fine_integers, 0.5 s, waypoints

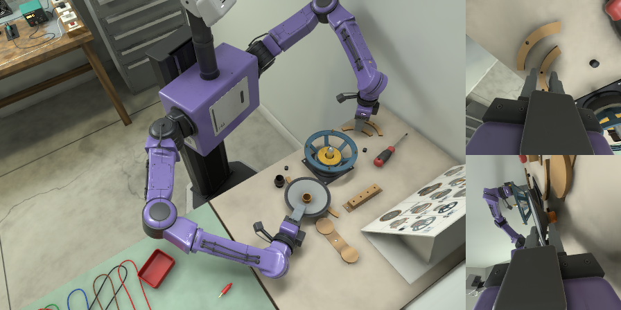R 525 -138 47, -20 95 -25, 5 -25 -97, 23. L 490 307 29, 0 0 -100, 35 -94 0, 28. Base. Camera 743 -567 1000, -45 39 -80, 75 65 -10
52454,-13753,4685,-18178,-1924,1517,2262,48953,30711,2948,30895,5557,-35,2757,0,0,0

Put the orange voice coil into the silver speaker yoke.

53343,-17496,6983,-19530,-2003,1454,3462,48956,30696,2949,30908,5357,88,2758,-1,0,5
